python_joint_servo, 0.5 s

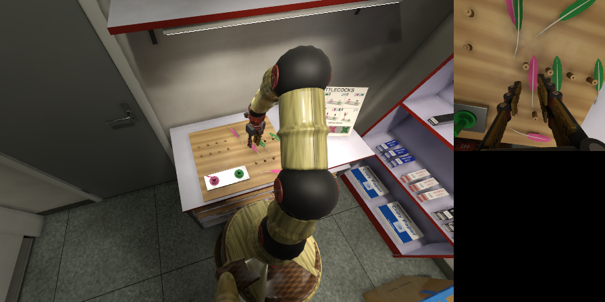R joints 19 15 34 99 -6 31 155, 509 -177 74, -2 -5 -100, 21 -98 5, 32. Torso joints 245. Camera 40 165 902, 49 -19 -85, -35 -94 0
arm.servo_j([0.325, 0.267, 0.598, 1.731, -0.108, 0.543, 2.699])
arm.gripper.move(0.032)
torso.move(0.245)

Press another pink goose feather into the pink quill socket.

arm.servo_j([0.331, 0.286, 0.633, 1.724, -0.161, 0.454, 2.789])
